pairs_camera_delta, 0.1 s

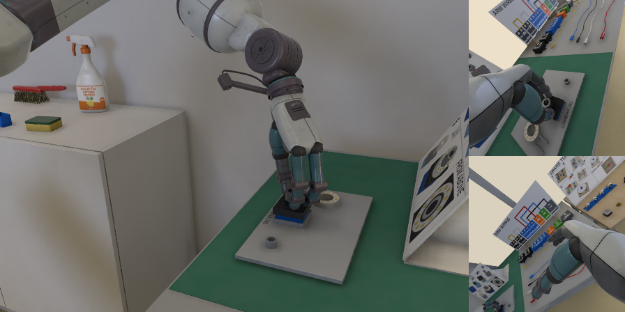R -277 96 124, 66 7 74, 57 59 -56, 119, tips 21 -14 152, 30 130 154, 6 130 155. L 105 63 760, 3 92 38, -39 -34 86, 27, tips 21 -34 153, 34 -82 155, 9 -82 154. Camera 406, -4 -93 -37

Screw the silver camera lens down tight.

R: position x=+0 y=+0 z=+0 | L: position x=+0 y=-1 z=-1 rotation rx=-0.7 ry=-8.8 rz=-3.8 thumb thumb_x=+0 thumb_y=+0 thumb_z=+0 middle middle_x=+0 middle_y=+0 middle_z=+0
